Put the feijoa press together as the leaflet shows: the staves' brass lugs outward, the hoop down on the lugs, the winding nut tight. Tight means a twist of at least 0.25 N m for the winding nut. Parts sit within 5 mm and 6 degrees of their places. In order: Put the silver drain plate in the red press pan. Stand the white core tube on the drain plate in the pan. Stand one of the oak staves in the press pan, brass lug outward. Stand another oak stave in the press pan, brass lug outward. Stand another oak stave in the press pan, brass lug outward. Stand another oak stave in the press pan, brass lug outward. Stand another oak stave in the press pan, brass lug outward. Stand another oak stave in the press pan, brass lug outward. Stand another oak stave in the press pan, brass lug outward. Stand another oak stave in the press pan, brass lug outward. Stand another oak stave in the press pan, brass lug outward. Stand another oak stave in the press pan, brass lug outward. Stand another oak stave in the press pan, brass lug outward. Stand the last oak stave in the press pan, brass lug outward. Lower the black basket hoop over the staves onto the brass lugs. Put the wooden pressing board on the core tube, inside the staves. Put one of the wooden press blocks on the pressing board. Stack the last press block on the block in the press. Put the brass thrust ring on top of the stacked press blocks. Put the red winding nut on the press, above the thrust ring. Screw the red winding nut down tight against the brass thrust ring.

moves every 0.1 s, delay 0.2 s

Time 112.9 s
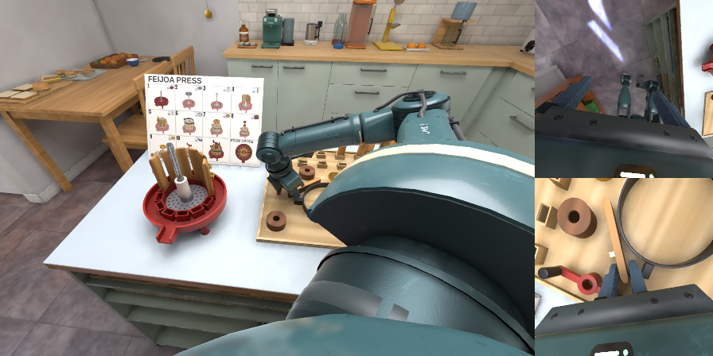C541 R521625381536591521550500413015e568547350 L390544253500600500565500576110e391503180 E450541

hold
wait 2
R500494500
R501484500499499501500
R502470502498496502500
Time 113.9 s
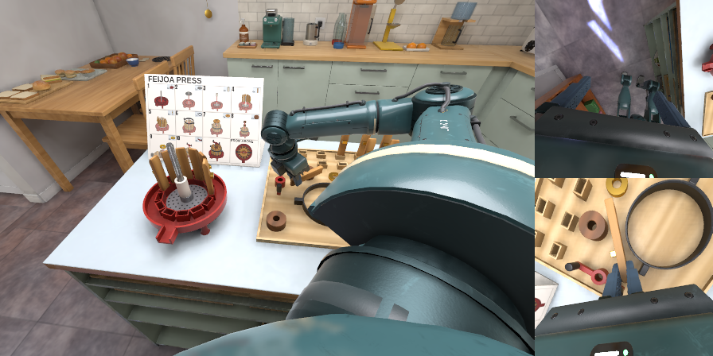C541 R522611382529594520559499419011e573543347 L390544253500600500565500576110e391503180 E450541

R513482512486472511500
R514488512484471510500
R514491512484470509500
R516493510483470506500
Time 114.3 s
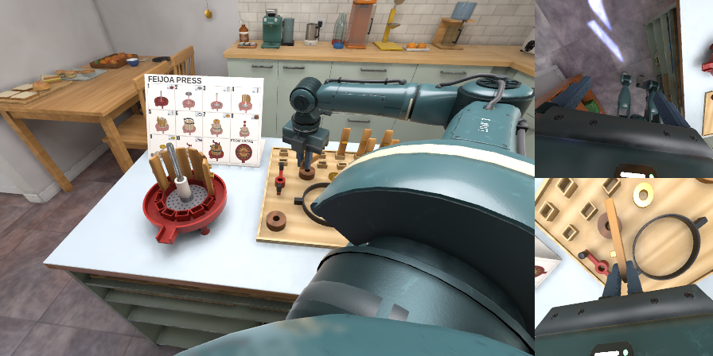C541 R527601387507599509585499448011e584538340 L390544253500600500565500576110e391503180 E450541

R517494510482470504500
R517494510482470502500
R519494510482469500500
R520494511482469497500
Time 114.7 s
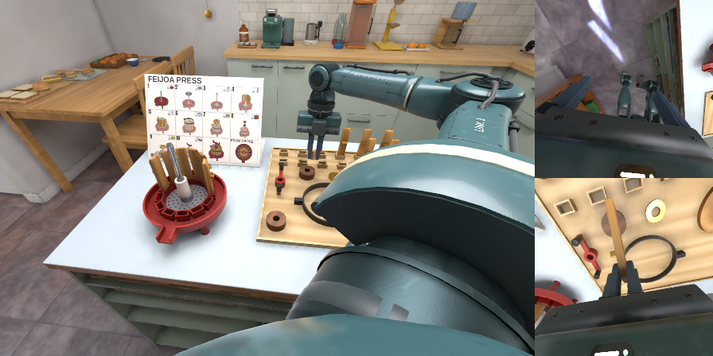C541 R535598392499598483600500490011e582538341 L390544253500600500565500576110e391503180 E450541

R520494511483471496500
R516495508487478495500e473503515
R511497505491484495500e480496510
R509497505494487496500e483490508 Le500500499
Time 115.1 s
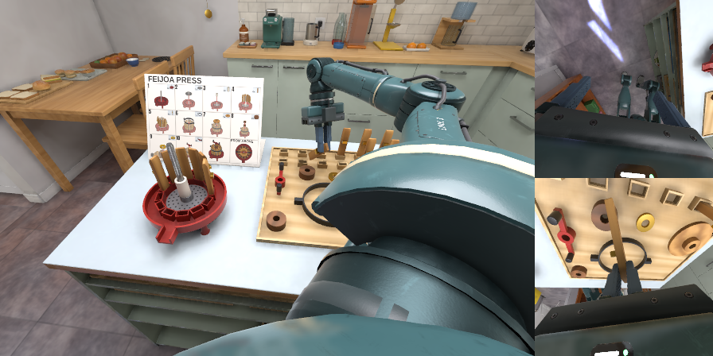C541 R543595396514590459594500533011e569542350 L390544253500600500565500576110e391503180 E450541

R509497505494488496500e483487507 Le500500500
R510496506494488496500e481489507
R514496509491482493500e473489509 Le500500500
R520494512488475490500e466490509
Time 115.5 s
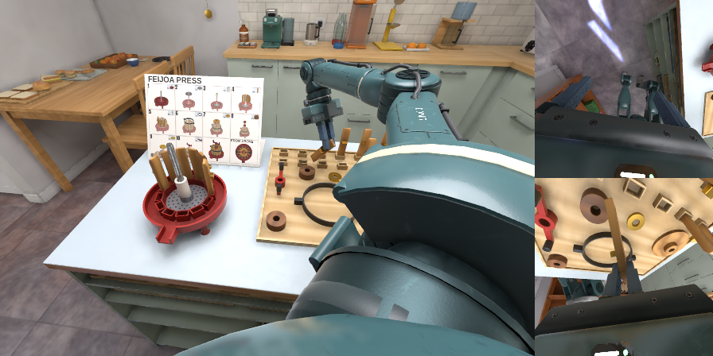C541 R547594398528584454586500551011e561539354 L390544253500600500565500576110e391503180 E450541

R523491516488472487500e467495508
R524491517489471485500
R523492517490470484500
R522492518491471484500
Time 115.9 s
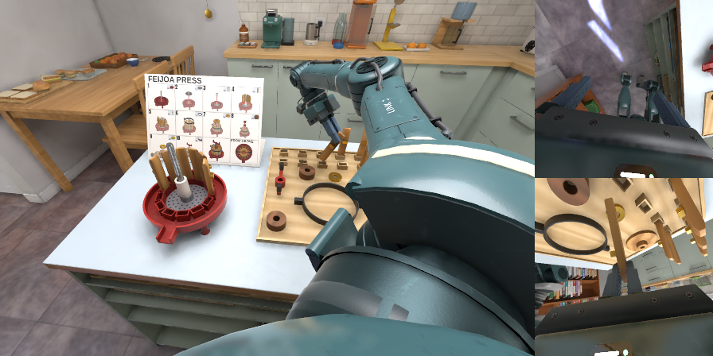C541 R556590404557570457561499579011e548535358 L390544253500600500565500576110e391503180 E450541

R519494517494475485500e507503499
R515498514496479487500
R512507511498484491500
R507515507499489494500
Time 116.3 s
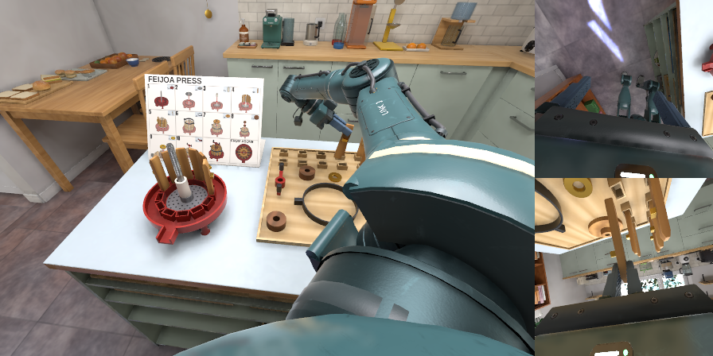C541 R565587411585548479525499597011e546536358 L390545253500600500565500576110e391503180 E450541

R504516503
R501513501500499499500
R500508500
hold
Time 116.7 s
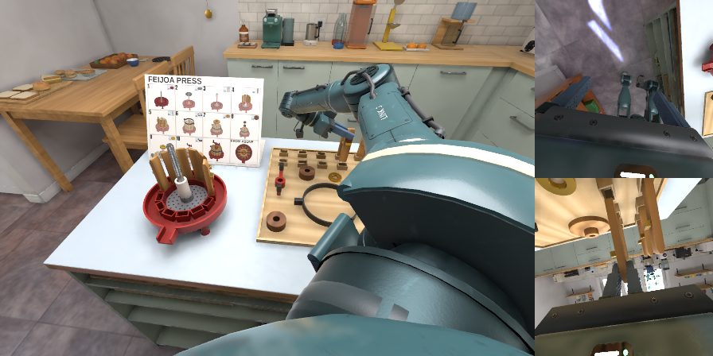C541 R568593414591541490511500599011e547539358 L390545253500600500565500576110e391503180 E450541

hold
R501502500500499500500
R503505500
R503509500499500500500
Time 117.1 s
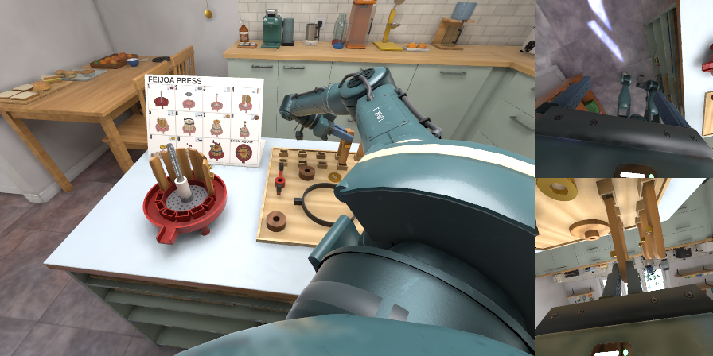C541 R568594414591541490511500599011e546540358 L390545253500600500565500576110e391503180 E450541

R501512500
R499512500
R499511500
R500507500
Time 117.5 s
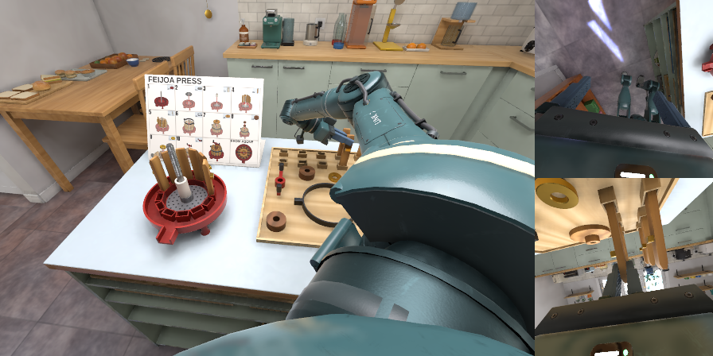C541 R568599414591541490511501599011e546542358 L390545253500600500565500576110e391503180 E450541

hold
hold
hold
R500503500500500501514
hold
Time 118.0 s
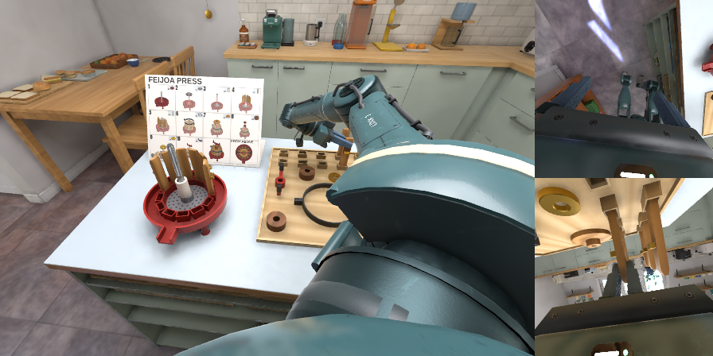C541 R568600414591540490511500599011e544543359 L390545253500600500565500576110e391503180 E450541

hold
hold
R500499500
hold
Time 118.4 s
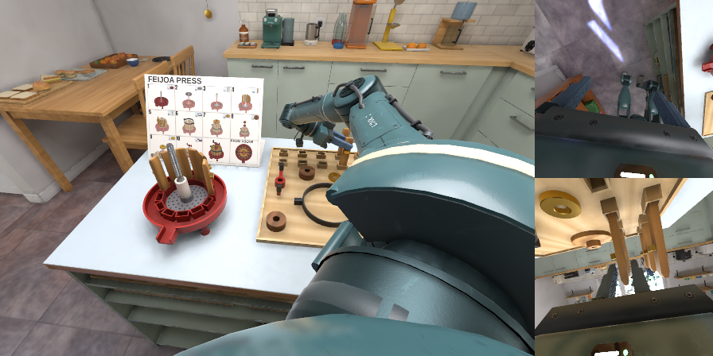C541 R568601414591541490511500599025e544543358 L390545253500600500565500576110e391503180 E450541

hold
hold
hold
hold
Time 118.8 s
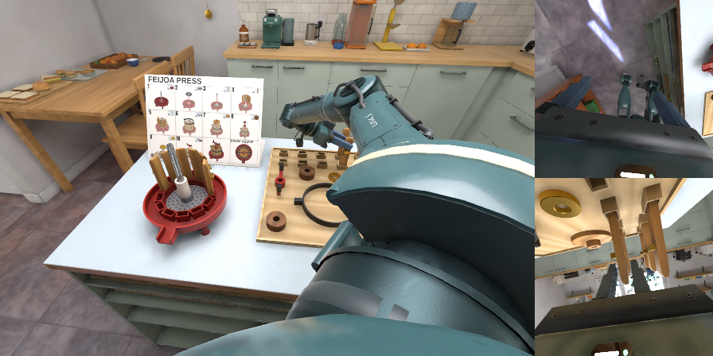C541 R568601414591541490511500599025e544543358 L390545253500600500565500576110e391503180 E450541

R500493500500500500511
R500486500
R500478500500500502500
R500474500501500505500
R501477500501500511500
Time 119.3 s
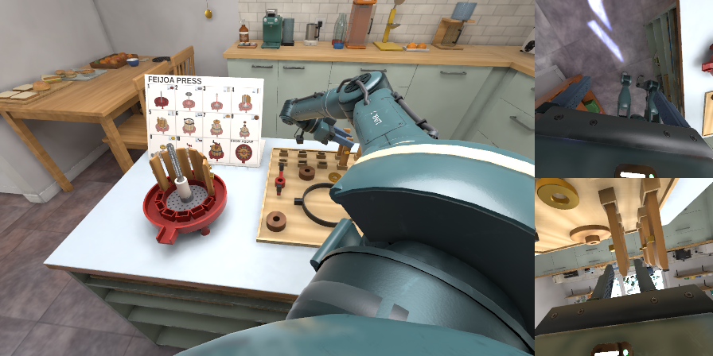C541 R568597414590541490511501599036e546542358 L390545253500600500565500576110e391503180 E450541

R501485500501500517500
R501492500503500525500
R500495500503500530500
R499495500503500532500
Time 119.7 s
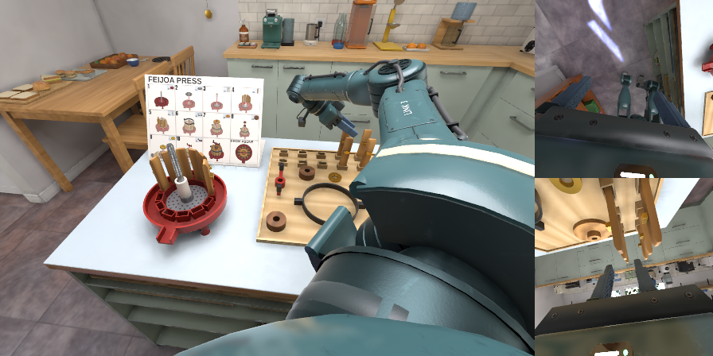C541 R568588414580560491510501599036e556536355 L390545253500600500565500576110e391503180 E450541

R498495501504500532500
R498495500504500532500
R498495500503500530500
R498498501502500525500
